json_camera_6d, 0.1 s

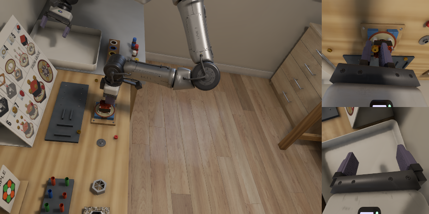R -506 -365 1199, -40 92 -3, -90 -39 -20, 94. L -207 -34 1056, -24 66 71, -9 72 -69, 21. Base. Camera 1657, 23 -66 -71
{"right": {"position": [-0.506, -0.365, 1.199], "rotation": [0.195, 0.056, -0.979, -0.897, -0.395, -0.201], "gripper": 0.094}, "left": {"position": [-0.207, -0.034, 1.056], "rotation": [0.967, 0.230, 0.109, -0.092, 0.715, -0.693], "gripper": 0.021}, "base": [0.000, 0.000, 0.000]}

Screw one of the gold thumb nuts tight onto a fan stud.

{"right": {"position": [-0.506, -0.365, 1.199], "rotation": [0.195, 0.056, -0.979, -0.897, -0.395, -0.201], "gripper": 0.094}, "left": {"position": [-0.208, -0.035, 1.056], "rotation": [0.873, -0.179, 0.453, 0.429, 0.724, -0.540], "gripper": 0.021}, "base": [0.000, 0.000, 0.000]}
